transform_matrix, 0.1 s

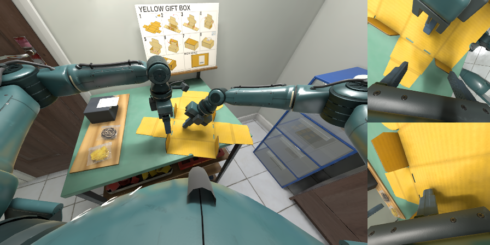R 490 39 786, 1 58 -82, -1 -82 -58, 0. L 440 113 858, 0 0 -100, -94 -35 -1, 92. Base. Head 6 47. Camera 109 8 1217, 68 7 -73, 10 -100 0
right matrix: 1.000 -0.013 0.007 0.490 -0.015 -0.816 0.577 0.039 -0.001 -0.577 -0.816 0.786; gripper: 0.000
left matrix: 0.348 -0.938 0.005 0.440 -0.938 -0.347 0.004 0.113 -0.002 -0.006 -1.000 0.858; gripper: 0.092
base: 0.000 0.000 0.000
head: 0.100 0.822

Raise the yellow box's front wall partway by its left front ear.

right matrix: 1.000 -0.010 0.012 0.489 -0.015 -0.809 0.587 0.046 0.004 -0.588 -0.809 0.769
left matrix: 0.093 -0.996 -0.003 0.403 -0.996 -0.093 0.003 0.109 -0.003 0.003 -1.000 0.851
